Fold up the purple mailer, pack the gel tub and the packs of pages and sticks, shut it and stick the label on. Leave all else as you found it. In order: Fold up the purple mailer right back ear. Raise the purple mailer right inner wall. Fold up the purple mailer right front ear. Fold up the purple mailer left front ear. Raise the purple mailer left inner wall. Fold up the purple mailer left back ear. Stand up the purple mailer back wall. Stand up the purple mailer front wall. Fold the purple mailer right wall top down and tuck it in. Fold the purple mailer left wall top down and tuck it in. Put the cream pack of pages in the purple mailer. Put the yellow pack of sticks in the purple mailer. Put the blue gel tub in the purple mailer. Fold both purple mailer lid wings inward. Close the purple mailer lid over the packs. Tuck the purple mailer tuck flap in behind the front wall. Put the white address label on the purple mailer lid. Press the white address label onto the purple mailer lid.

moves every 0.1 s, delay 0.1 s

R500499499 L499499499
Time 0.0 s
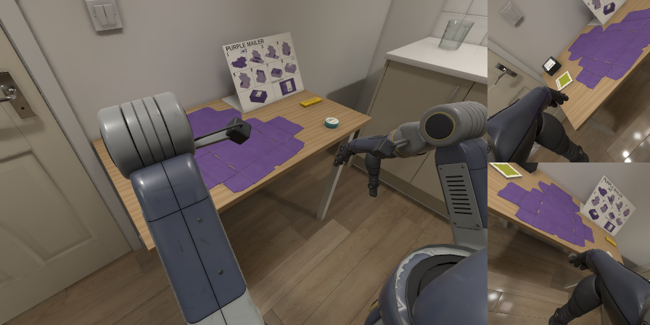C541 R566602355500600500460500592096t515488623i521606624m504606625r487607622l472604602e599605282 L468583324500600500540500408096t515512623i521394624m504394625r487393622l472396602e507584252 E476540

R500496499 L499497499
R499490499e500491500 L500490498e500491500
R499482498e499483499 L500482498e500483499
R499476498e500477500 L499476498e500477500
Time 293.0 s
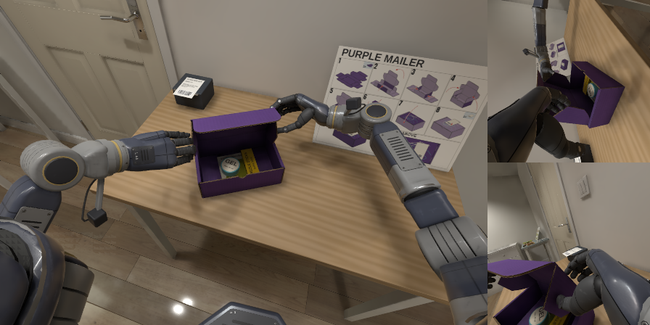C552 R521611372414548484467470589040t515520625i521575626m504575625r487575622l473577610e587602281 L454609342502571570401509494076t515498624i521408625m504408625r487407622l473407608e392609250 E512552

L494492509490492487500
Rt501500499 L494492509491492487500
L494492509491492487500
L494493509491492487500
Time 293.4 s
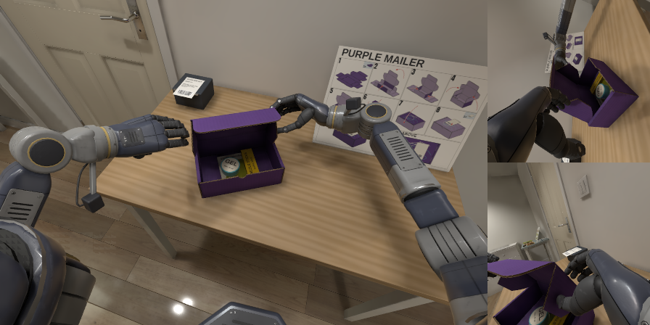C552 R521611372414548484467470589040t515520625i521575626m504575625r487575622l473577610e587602281 L452606346509579560405525481076t515499624i521408625m504407625r487407622l473407608e391608253 E512552

L495493509491493487500
L497494509491493487500e497496508
L498495509491492488500
L499496509490492488500
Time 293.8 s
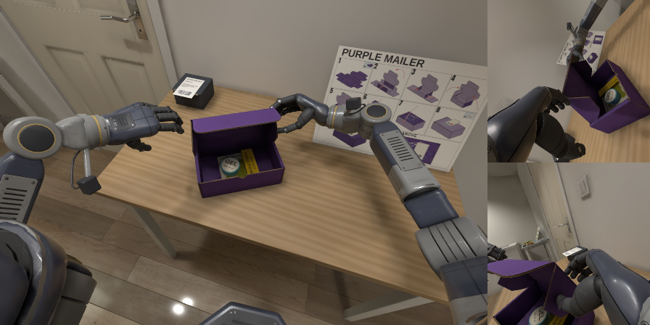C552 R521611372414548484467470589040t515519624i521575626m504575625r487575622l473577610e587602281 L450603350519585550414539466076t515499624i521408625m504407625r487407622l473407608e391607257 E512552

L501497509490492487500
L503499509491492487500
Rt500500501 L506502510491492487500
L509504510491492487500
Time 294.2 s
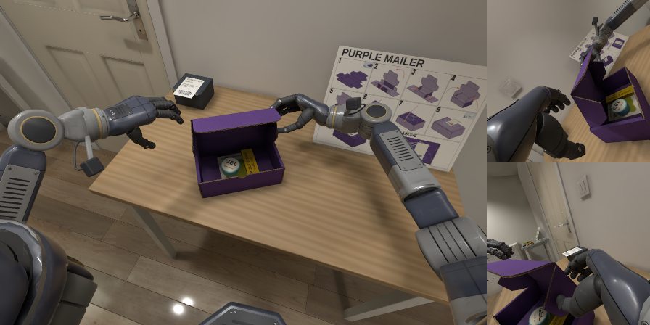C552 R521611372414548484467470589040t515519624i521575626m504575625r487575622l473577610e587602281 L451603354530587539428548450076t515499624i521408625m504407625r487407622l473407608e391608260 E512552

L512506510491492487500
L513507510490493488500
L514507510490493488500e505504508
L514507510491492488500e506505506
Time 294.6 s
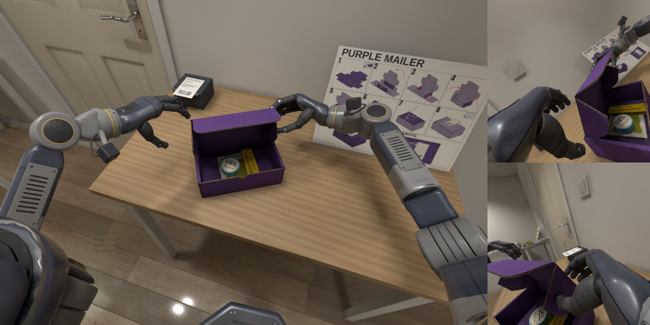C552 R521611372414548484467470589040t515520625i521575626m504575625r487575622l473577610e587602281 L457606359545585529446551433076t515499624i521408625m504407625r487407622l473407608e395611264 E512552

L516507509491494489500e507505508
L518507507492497491500e505503511
Rt501499499 L518505504495503496500
L518503500498508502500
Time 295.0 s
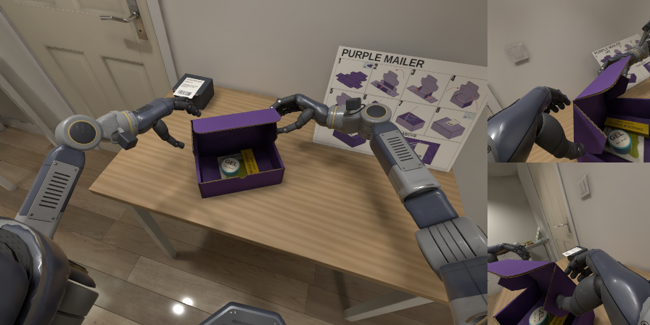C552 R521611372414548484467470589040t515519625i521575626m504575625r487575622l473577610e587602281 L464609363555581521459549423076t515499624i521408625m504407625r487407622l473407608e397612268 E512552

R501499499 L516501498499509504500
L513500498499508503500
L508499498
Rt500501500
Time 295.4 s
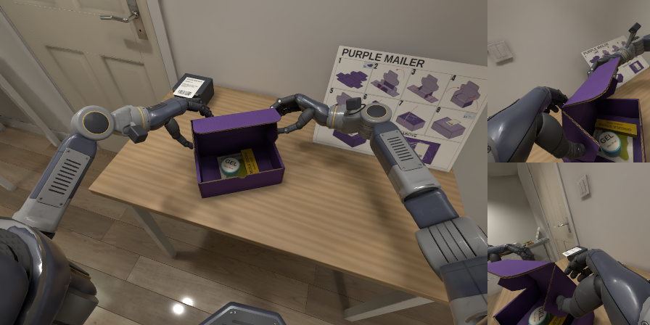C552 R521611372414548484467470589041t515518624i521575626m504575625r487575622l473577610e587602281 L470610362554583513448545427076t515499624i521408625m504407625r487407622l473407608e396609274 E512552

hold
hold
R501500498502500501500 L502502497501504502500
R502502497504500502500 L504504495502508503500
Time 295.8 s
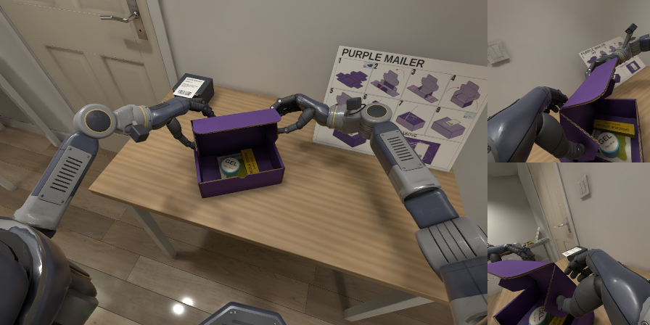C552 R521611372414548485467469589041t515519624i521575626m504575625r487575622l473577610e587602281 L471610362554583512447545428076t515499624i521408625m504407625r487407622l473407608e396609274 E512552

R502504495505500503500t500501501 L504504493504507502500
R502504493507499504500 L503504492506504500500
R502505491508499505500 L502506491508502500500
R501506491509499505500 L502506491508502500500
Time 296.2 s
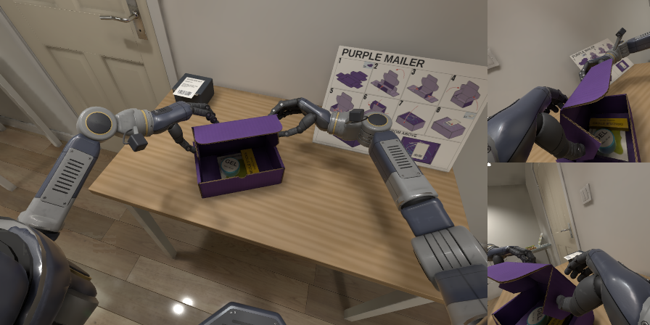C552 R522613369411544489468458585040t515519625i521575626m504575625r487575622l473577610e585607277 L472613359553583515439550438076t515499624i521408625m504407625r487407622l473407608e398613272 E512552

R501507492509498505500t501501500 L502507491508503500500
R502507492509498505500 L501507491508503499500
R502508492509498505500 L501508492507503499500e508510487
R502508493510498505500 L502508492507503500500
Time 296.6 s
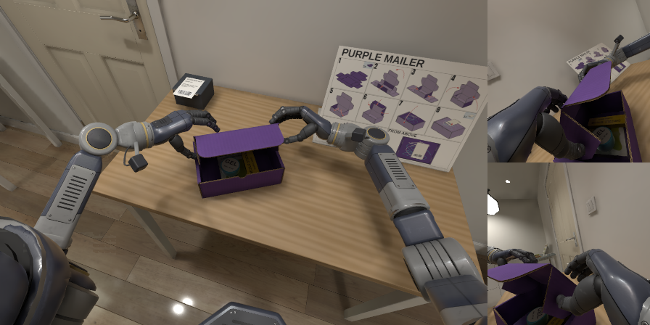C552 R522616367409540492470446578039t515520625i521575626m504575625r487575622l473577610e582611275 L473615356555581522438556446076t515499624i521408625m504407625r487407622l473407608e402617267 E512552

R501508493510498505500 L502508493508503501500
R501508493509498504500t500499499 L502508493507503500500
R501507494507498503500 L501507494506503500500
R501505496506499503500 L501505495505502500500
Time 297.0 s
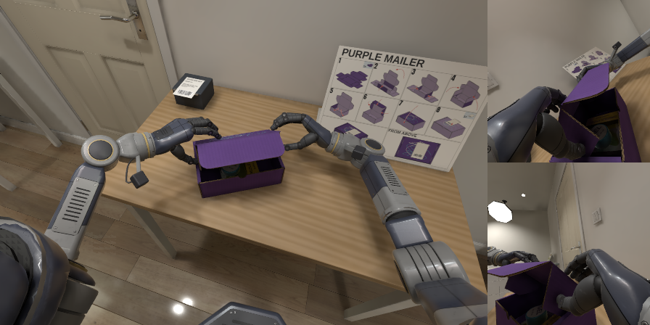C552 R523620364406535495471433569040t515520624i521575626m504575625r487575622l473577610e579613275 L473619354556578528436562455076t515499624i521407625m504407625r487407622l473407608e406621261 E512552

R501504497505499502500 L501504497504502500500
R500503497503499502500 L501503497
hold
hold
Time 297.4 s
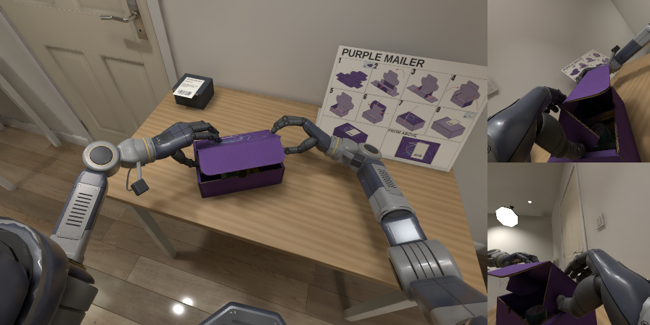C552 R523621364405532495473428564040t515519624i521575626m504575625r487575622l473577610e577614276 L473621353556577530435564459076t515499624i521407625m504407625r487407622l473407608e409623259 E512552

hold
R508496499501501497500t500490501i500509500m500509500r500509500l500509500 L498500497502502498500
R513493500501502494500t501479500i500517500m500517500r501515500l500517498 L496501496504503496500i500501500
R510492501501504490500t500480500i500518500m500517500r501517500l500516497e515497493 L497502497504501496500
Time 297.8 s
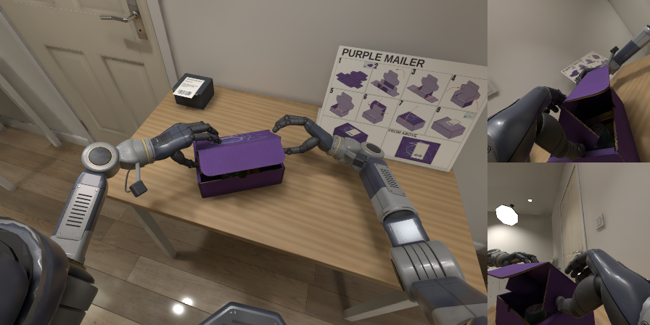C552 R525621364406535497471429564051t515514625i521580626m504580625r487580622l473583610e578614275 L473621352558575531435566462077t515499624i521407625m504407625r487407622l473407608e410624258 E512552

R503493501501506486500t500489500r500512500e517499489 L498504498502499497500
R498493501502508483500t500498500e516500488 L499506499501499498500
R497492500502508483500t500501500 L500507499500499498500t500503500
R497490497503509484500m500501500 L501507500
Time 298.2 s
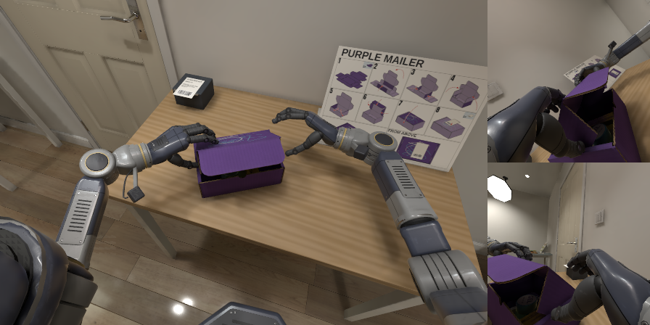C552 R526618365418557507461436567080t515499624i521594626m504594625r487595622l473595607e586613270 L472621352562571534439570463072t515494625i521407625m504407625r487407622l473407608e414626256 E512552

R497487492505510485500 Lt500507499
R497483484507510487500 Li500502501
R497479478510511488500 Lt499510499
R496477475511511489500 Lt499511499i499503501
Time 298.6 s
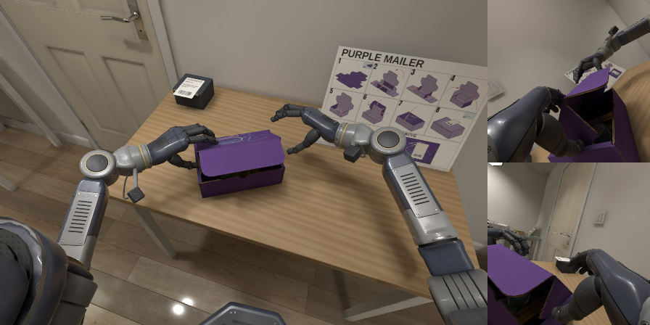C552 R525613361433570522459439567080t515500624i521594626m504594625r487595622l473595607e591614264 L471622352562571533439570463071t516493624i521407625m504407625r487407622l473407608e414626256 E512552

R496476474511511489500 L502505500501500500500t499512499
R495477475511511489500e508503480 Lt499513499i500502500
R494478475510510490500 Lt499514499
R490481475509509491500 Lt499514499
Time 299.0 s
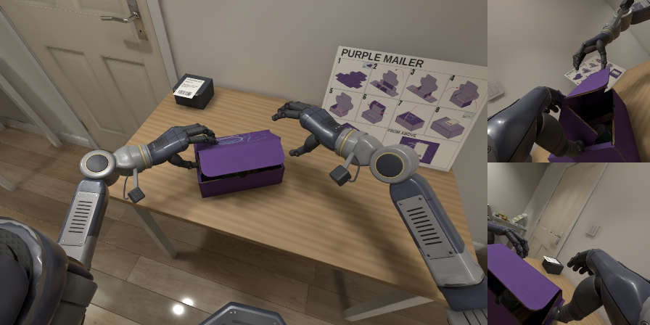C552 R524603351451575545459435564080t515500624i521595626m504594625r487595622l473595607e594617253 L472621353562571534439570463071t515494625i520408626m504407625r487407622l473407608e414626256 E512552

R485486475508508492500 Lt499515498
R479493478505505495500 Lt499516498
R473499481 Lt499517497
R470503482 Lt500518497
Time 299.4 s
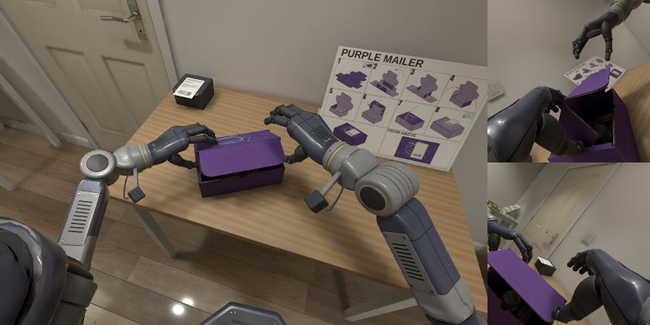C552 R517598342462574556459433562080t515500624i521595626m504594625r487595622l473595607e587623248 L472621353562571534439570463071t515494625i521409626m504407625r487407622l473407608e414626256 E512552

R470504482
R473503484 L501507500t500519497i501500500
R478502486 Li501500499
R487501492 Lt500520496
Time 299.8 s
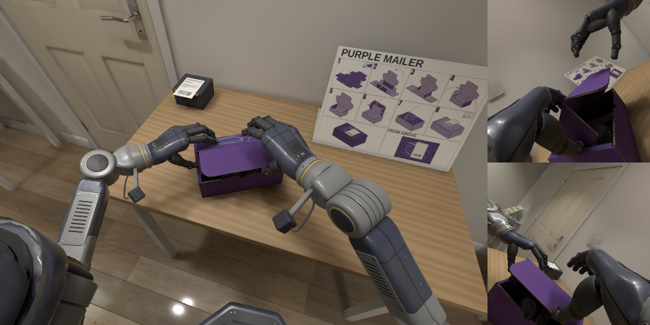C552 R504600334463574556459433562080t515500624i521595626m504594625r487595622l473595607e577628247 L472621353562571534439570463072t515495625i521409626m504407625r487407622l473407608e414626256 E512552

Li500499500
hold
Lt500521496i500501500m500501500
Lt500514498i500506500m500503500
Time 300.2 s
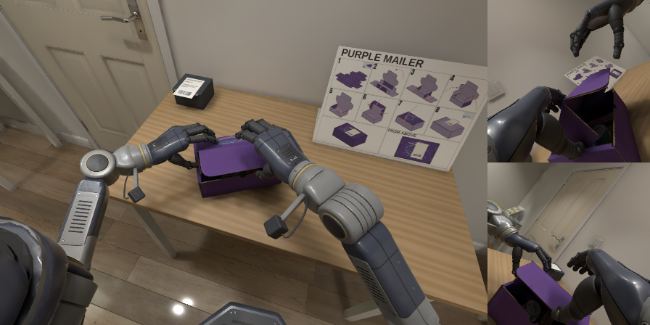C552 R502600333462574556459433562080t515500624i521595626m504594625r487595622l473595607e575629246 L472621353562571534439570463073t515496624i521408625m504408625r487407622l473407608e414626256 E512552

Lt500504500i499509500m500505500
Li500510500r500507500l500505501
R500500501 Lt500510499i500510500m500504500r500508500l500506501
Lt500504501i500513500m500511500r500515500l499513501
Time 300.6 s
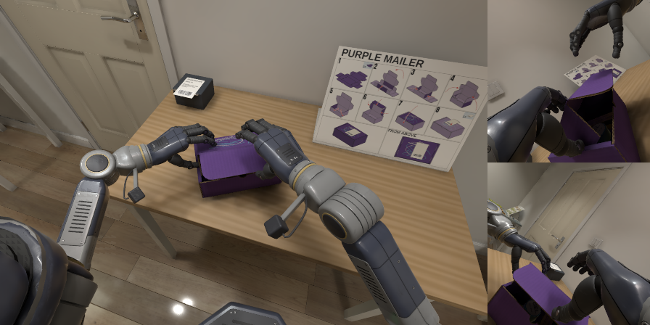C552 R502600333463574556459433562080t515500624i521595626m504594625r487595622l473595607e575629246 L472622353562571534439570463063t516493625i521416625m504412625r487411622l473412609e414626256 E512552

Lt500503501i500512500m500511500r500515500l499513499
Lm500509500r500513500l499511498
Ll500505499
Lt499505499m500502500r500504500l500503500
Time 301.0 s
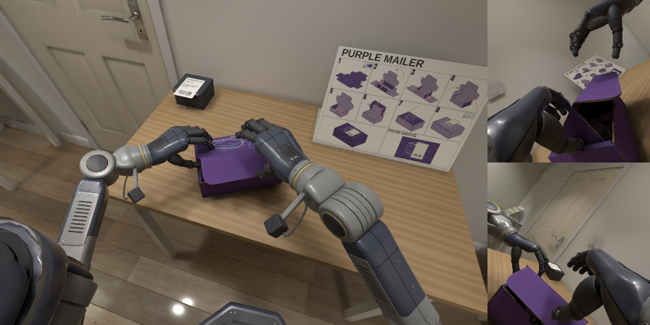C552 R502600334463574556459433562080t515500624i521595626m504594625r487595622l473595607e575629247 L471622353561571534439570463051t516491626i521426626m504424625r487429622l473428609e414626256 E512552

hold
L503505501t500502500i500501500r500500499l499500500
L503504502500501500500t500500501i500499500m500499500r500498500l500498500
L503503502t500502501i500498500m500497500r500496500l500496500
Lt500505501i500496500m500496500r500495500l500496500
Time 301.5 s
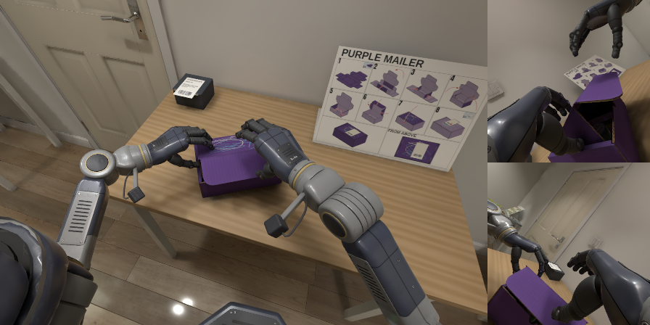C552 R502600334463574556459433562080t515500624i521595626m504594625r487595622l473595607e575629247 L472622353561572533438570463050t516490626i521425626m504425625r487429622l472428609e413626257 E512552

Lt499507500i500496500m500495500r500495500l500495500
Lt499516498i500486500m500486500r500487500l500486500
L500502499t499521496i500483500m500485500r500483501l500483499
Lt499525495r500484500l501487498
